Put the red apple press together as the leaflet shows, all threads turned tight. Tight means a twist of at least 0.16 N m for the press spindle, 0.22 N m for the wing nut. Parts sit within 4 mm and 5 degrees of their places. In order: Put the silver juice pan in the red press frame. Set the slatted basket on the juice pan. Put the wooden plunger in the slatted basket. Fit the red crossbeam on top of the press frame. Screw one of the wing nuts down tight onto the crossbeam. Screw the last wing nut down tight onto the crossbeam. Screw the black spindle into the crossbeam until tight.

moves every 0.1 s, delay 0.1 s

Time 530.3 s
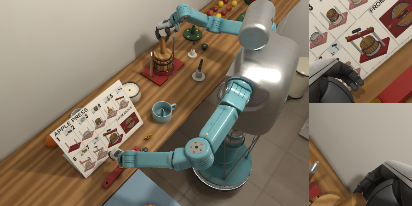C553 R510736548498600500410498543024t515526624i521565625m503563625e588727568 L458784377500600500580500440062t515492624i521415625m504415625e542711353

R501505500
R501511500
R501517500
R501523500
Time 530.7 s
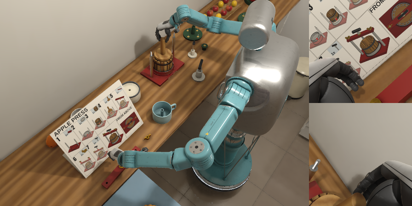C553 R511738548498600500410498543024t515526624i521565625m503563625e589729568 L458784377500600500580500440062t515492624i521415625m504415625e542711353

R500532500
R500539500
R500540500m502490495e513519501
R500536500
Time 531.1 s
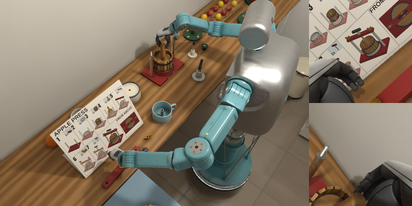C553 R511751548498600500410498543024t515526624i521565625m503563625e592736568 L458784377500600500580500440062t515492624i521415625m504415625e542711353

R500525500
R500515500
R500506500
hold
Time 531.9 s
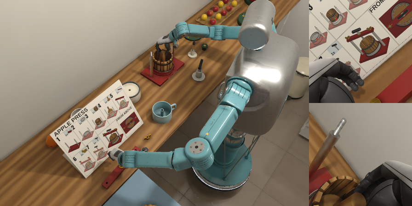C553 R511763548498600500410498543024t515525624i521565625m504563625e596741568 L458784377500600500580500440061t515491624i521416625m504415625e542711353

R500497500t500499500i500501500 L499519499500499500500t500495500i500505500m500505500
R500489500t500499500i500502500m500502500 L500519500t500496500i500505500m500505500
R500480502t500498500i500502500m500502500 L500517500t500496500i500505500m500505500
R498474513498501501500t500496500i500506500m500507500 L500513500t500496500i500505500m500505500
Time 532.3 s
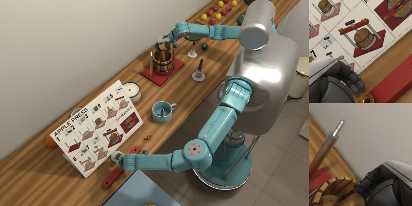C553 R511761548498600500410498543029t515523624i522567626m504565625e595741568 L458792377500600500580500440048t515485624i521422625m504422625e541717354

R494473526496502501500t500495500i500507500m500509500 L500509500t500496500i500505500m500505500
R491483542495503501500t500497500 Lt500496500i500505500m500505500
R490497552494503502500 Lt500496500i500505500m500505500
R490513554493503502500 Lt500496500i500505500m500505500
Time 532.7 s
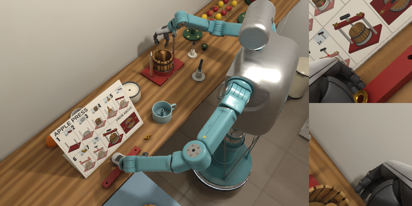C553 R508752558497600495411499545040t515519624i522574626m504574625e594735571 L458796377500600500580500440037t515480624i521428625m504428625e541719355

R491525549492504502500 Lt500501500i500505500m500505500
R492537541493504502500 Lt500494499i500504499m500502499
R493545535493504503500 Lt502481496i500511497m500505498
R494549529493504503500 Lt503469490i499517494m500508496
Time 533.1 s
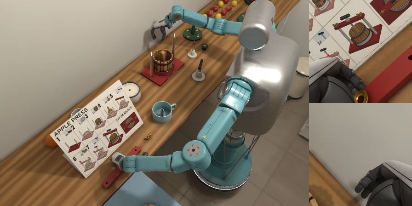C553 R503761578494599484413503549041t515518624i522574626m504575625e597735573 L458796377500600500580500441033t515480625i521432626m504432626e541719355

R496549524494504503500 Lt503467489i499519493m500510496
R497542515496503502500 Lt503467489i499521493m500511496
R499531506497502501500
R500516501498501501500
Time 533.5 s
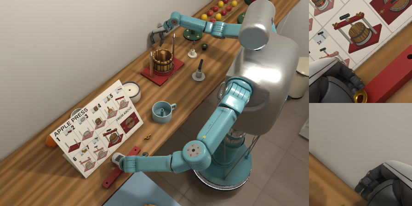C553 R501780588490596476416505553041t515518624i522574626m504575625e597739570 L458796377500600500580500440030t515477624i521433625m504432625e541719355

R500506500
hold
hold
hold
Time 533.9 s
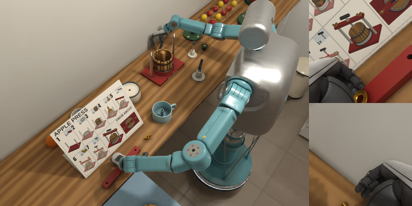C553 R501784589489596474416505554041t515518624i522574626m504575625e597741569 L458796377500600500580500440030t515477624i521433625m504432625e541719355

R500504500t500506500i499494500m500495500
R500510500
R500515499t500506500i500493500m500495500
R500517499501500500500t500505500i500493500m500495500
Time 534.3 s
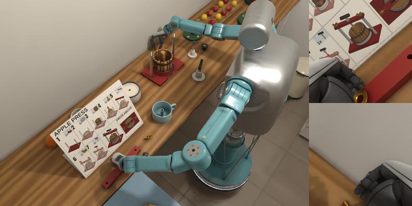C553 R501787588489596474416505554032t515523624i521569626m504571625e597741569 L458796377500600500580500441030t515477624i521433625m504432625e541719355

R500517499t500504500i500493500m500495500
R500516500t500504500i500493500m500495500
R500512500t500505500i500493500m500495500
R500508500t500505500i500493500m500495500
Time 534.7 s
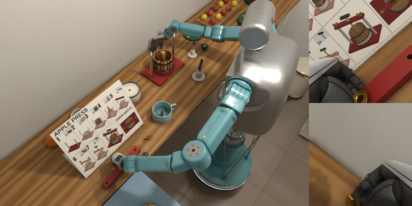C553 R501794588489596475416505554020t515528625i521561626m504565625e596743567 L458796377500600500580500441030t515477624i521433625m504432625e541719355

R500504500t500505500i500497499m500495500
Rt500500499i500499499m500495500
Rt500500499m500495500
Rt500503499i500497499m500500499
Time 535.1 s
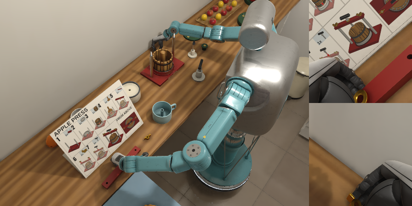C553 R501795588489596475416505554015t515530625i521559626m504559626e596743566 L458796377500600500580500441030t515477624i521433625m504432625e541719355

Rt501511498i500493498m500499499
Rt501517496i499490497m500497498
Rt501520494i499488496m500495498
hold
Rt502517494i499487495
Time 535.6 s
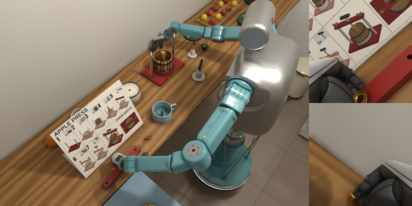C553 R501795588489596475416505554012t515532624i521558626m504559625e596743566 L458796377500600500580500440030t515477624i521433625m504432625e541719355

hold
Rt502517495m501494498
R500496500 L500494501
R500487500 L500485502
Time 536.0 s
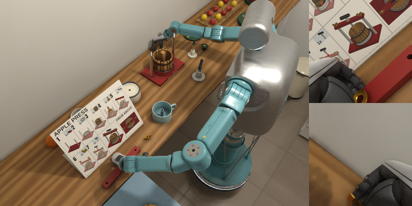C553 R501795588489596475416505554012t515532624i522557626m504559625e596743566 L458796377500600500580500440030t515477624i521433625m504432625e541719355

R500473501500497501500e503491510 L503475511
R500461501500493500500t502515495m500495498 L509468526
R500455500500488500500 L514468539500501500500
R500452500499484500500 L516472546
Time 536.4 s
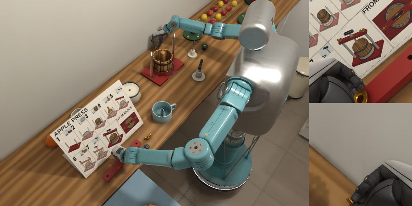C553 R501782588491596474413505548004t514536624i521552624m505558625e597740569 L460786385500600500580500440030t515477624i521433625m504432625e542712353

R504453500499482500500 L517476548
R509455500500481500500 L517477550
R517458500500481500500 L517477550
R524461499500482500500 L517477550500501499500
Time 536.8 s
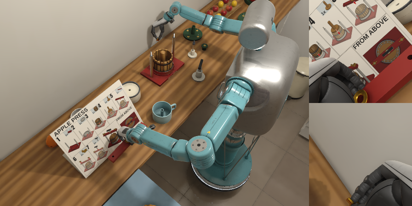C553 R504763588498596473403504524004t513536624i521551623m504558625e595731573 L466776405500600500580500440030t515477624i521433625m504432625e543706352

R529464499500482500500 L516477549
R533467499500482500500 L516477549
R536467499499482500500 L517477549501500500500
R537468498499482499500 L517477549
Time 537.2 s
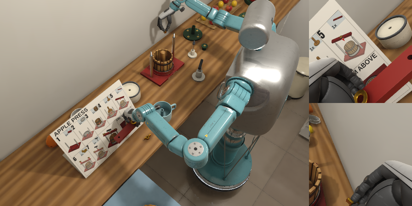C553 R517748588504596474400504498003t513536624i521551623m504558625e600726579 L473767426500600500579499439030t515477624i521433625m504432625e539715355

R536467498500482499500 L517477549
R536468498500482499500 L517477549500501500500
R535468498499482499500 L517477550
R535469498499482499500e510482509 L517477550
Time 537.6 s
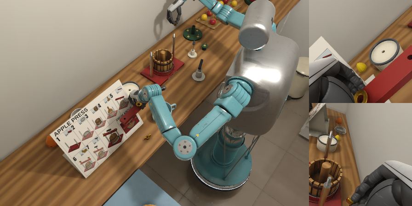C553 R532734588512596476404504472003t513536624i521551623m504558625e605722584 L479757447500600500579500439030t515477624i521433625m504432625e531728367

R530473499500485500500e512481510 L517477549
R523480499500489500500e511483509 L518478549500501500500
R514488499499493499500e507488505 L518479550
R506495500 L517480550501501500500
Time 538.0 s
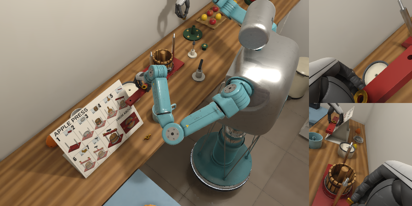C553 R544724588516596479412504453003t513536624i521551623m504558625e610715588 L486748468500600500578500438030t515477624i521433625m504432625e520733387

L517481551
R500500500500500500500 L517483551
L518484551500501500500
L518486551
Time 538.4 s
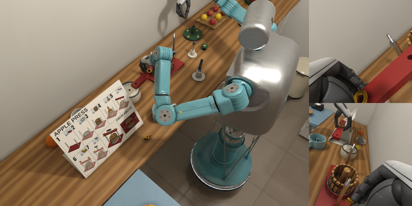C553 R544724588517596479413505452003t513536624i521551623m504558625e611714588 L492741490500600500578500437030t515477624i521433625m504432625e514732410

L518487552
L518488552
L519487552
L519487552501501500500e508473542
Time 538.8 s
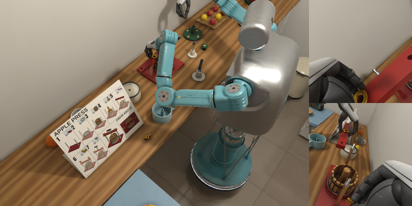C553 R544724588517596479413505452003t513536624i521551623m504558625e611714588 L499736512500600500578499437030t515477624i521433625m504432625e514727432

L518487552e507464536
L517487551e513467538
L517490551t502467488e521476542
L518494550501501501500e524478539
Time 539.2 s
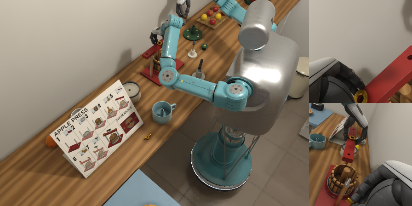C553 R544724588517596479413505452003t513536624i521551623m504558625e611714588 L506731535501600500577499436030t515477624i521433625m504432625e518715450

L514503539e519481527
L507513521e508490511
L501515507e500498500
L499509500e498501498
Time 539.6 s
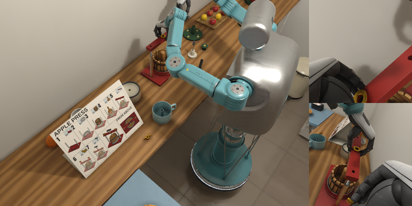C553 R544724588517596479413505452003t513536624i521551623m504558625e611713588 L511734549499600500577500436030t514477624i521432625m504432625e525707462

Le498500497
hold
hold
L501503500
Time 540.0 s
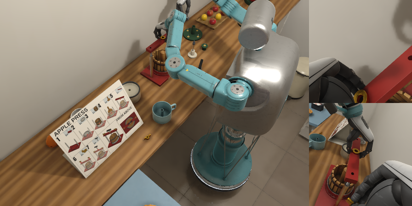C553 R544724588517596478413505452003t513536624i521551623m504558625e611714588 L511736549500600501577501436030t514477624i521432625m504432625e525708462

L501507500500499500500e499501498
L501510499e498500497
L500510499500499500500e498499498
L500513500e498499497
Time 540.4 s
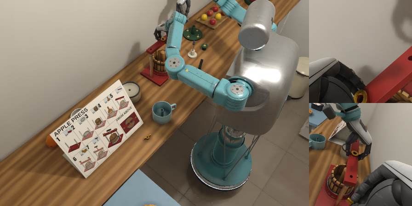C553 R544723588517596478413505452003t513536624i521551623m504558625e611714588 L511739548500600501577501436030t514477624i521432625m504432625e524708461

L500514500e497498496
L500512500e498499497
L500508500e499501498
L501503500t504468489i499522492m501512496
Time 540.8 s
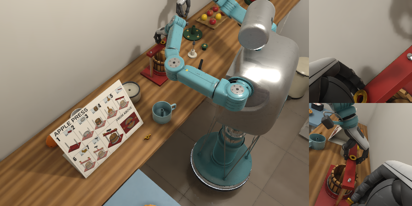C553 R544724588517596479413505452003t513536624i521551623m504558625e611714588 L511745549500600501578501437030t514477624i521432625m504432625e524708460

hold
hold
R492501491502501497500e495496498
R483502481504502495500e489492496
R473504471505503492500e479491490
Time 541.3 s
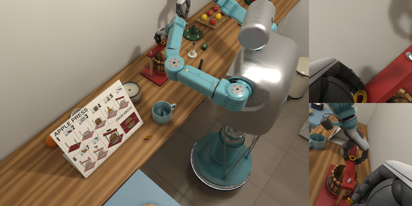C553 R543724587518596479412506452003t513536624i521551623m504558625e610713588 L511746549500600501578501437030t514477624i520433625m504432625e523708460

R468508465506504490500
R467514464507504489500
R471520468507504489500
R481522479506503491500
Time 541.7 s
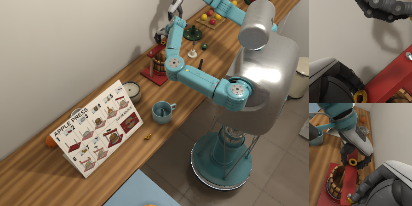C553 R532727573531594487412523458003t513536624i521551623m504558625e599710582 L511746549500600501577501437030t514477624i520433625m504432625e524708460

R491520490504502494500
R497512498
hold
R500500500
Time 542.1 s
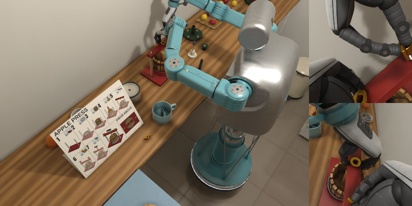C553 R527735567539592492414534462003t513536624i521551623m504558625e593711577 L511746549500600501578501437030t514477624i520433625m504432625e524708460

hold
hold
R500503500501500499500
R500505499501501497500
R500507499
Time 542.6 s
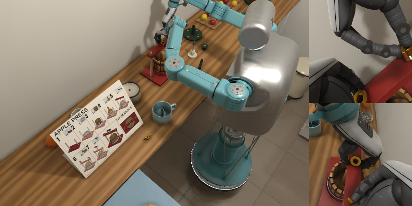C553 R527736567540591492414534463003t513536624i521551623m504558625e593711577 L511746549500600501578501437030t515477624i520433625m504432625e523708460

R500507499
R500505500
R500502500
hold
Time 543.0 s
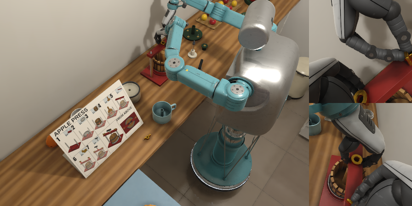C553 R527738567541591492414536463000t514540622i521550623m504558625e592712576 L511746549500600501578501437030t515477624i520433625m504432625e523708460

hold
Rt503508497i500497499m500497498 L500500500t502483496i500511497m500506498
R501500500t502492501i500512502m500509500 Lt501500500i500501500m500501500
Rt501475503i501528503m500517501 Lt500501500i500499500m500499500
Rt501469502i501532502m500522501 L500498500t500501500i500498500m500498500
R500499500501500501500t501474501i500523500m500517500 L500492499t500501500i500498500m500498500
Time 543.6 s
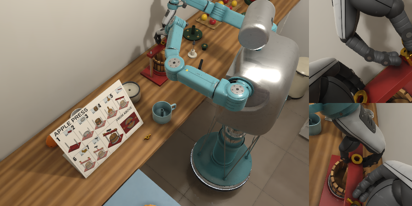C553 R527738567541591492414536463028t515527625i522568626m504569626e593712577 L511746549500600501577501437034t515480625i520431626m504431626e523708460

R500499500501500503500t500488499m500511499 L500483498t500502500i500498500m500497500e499488498
R501500501502501507500 L498474489500502500500t500507500i500492500m500492500e492482488
R503500501503503510500m500503500 L496470477500504500500i500491500m500492500
R504500501503503513500 L492474464500506500500t501504500
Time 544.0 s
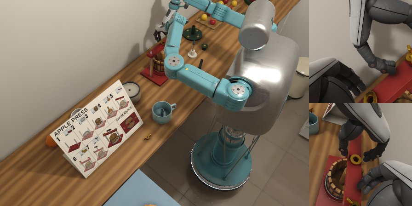C553 R527738568535594494411531465060t515509624i521584625m504584625e595714578 L511738545500600501576501435044t514484625i520425626m504425626e522704458

R503499501503503514500 L491482456500508499500i501497500
R503500501504503514500 L490492451500509499500
R503500501504503514500 L490499450499509500500
R504500500503503512500 L490503451499509500500e485506449
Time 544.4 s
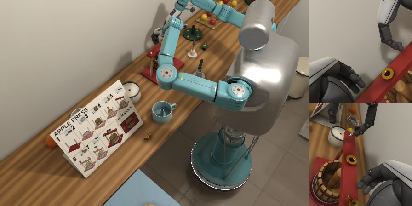C553 R528738568515599498405513470061t515509624i521585625m504584625e604720584 L507731527500600502568501427050t515486625i521421626m504421626e513702441

R503500500502502510500 L491504454499508499500e489505451
R502500500501502507500 L493504463499507499500
R501501501501501505500 L495503475499505500500
L497501488
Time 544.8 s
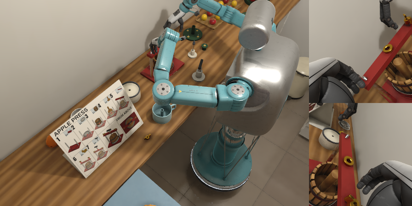C553 R528738568501600500403501474061t515509624i521585625m504584625e612724587 L505732509500600501560501420050t515486625i521421626m504421626e509705421

hold
hold
hold
R498500499500502500500 L498506488500502499500
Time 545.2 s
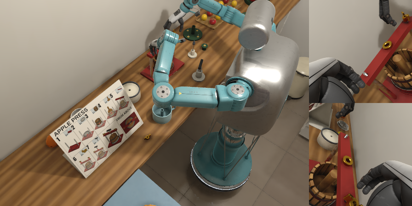C553 R528738568500600500404500474061t515509624i521585625m504584625e613724587 L504732507500600501559501419050t515486625i521421626m504421626e509706418

R495499497500504500500 L495512475500505500500
R493499492 L492517462500508500500
R492500487e492497497 L491521454500509500500
R490501486 L490523450500510500500
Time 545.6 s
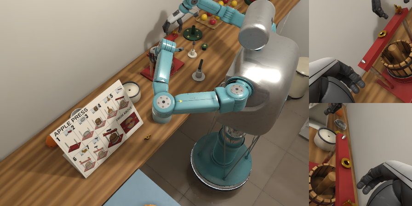C553 R526738566500600500403500477061t515509624i521585625m504584625e611724587 L502738496500600501552501415050t515486625i521421626m504421626e509709407

R487500486 L490523449500510500500
R482500490500501500500 L490523449500510499500
R479500495500502499500 L490523449499510499500
R479501503500503500500 L490523450499510500500
